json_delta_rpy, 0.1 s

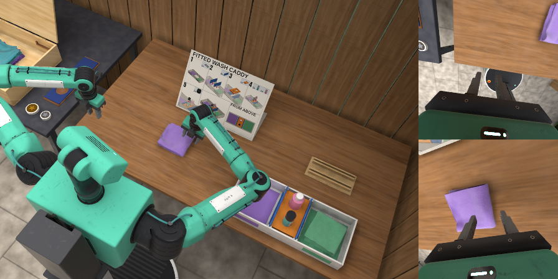R 607 -45 77, -1 20 -98, 0 -98 -20, 56. L 422 311 235, -2 0 -100, 0 -100 0, 33. Base. Camera -264 -488 1562, 51 21 -84, 46 -89 6

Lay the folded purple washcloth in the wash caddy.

{"right": {"position": {"x": 0.4, "y": 1.4, "z": -2.9}, "rotation": {"roll": 0.0, "pitch": 0.0, "yaw": 0.2}}}
